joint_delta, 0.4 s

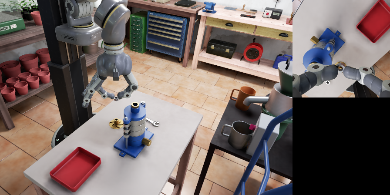R joints 13 52 -49 76 16 82 59, 550 -432 276, 0 0 -100, -84 -54 0, 8, tips 0 -18 159, 30 103 172, 0 14 160, -30 110 169. Torso joints 880. Camera 889 -948 713, -32 75 -58, 90 42 5

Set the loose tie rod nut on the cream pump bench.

R509534484563582432588492t500513492i500494503m500481489r500500500
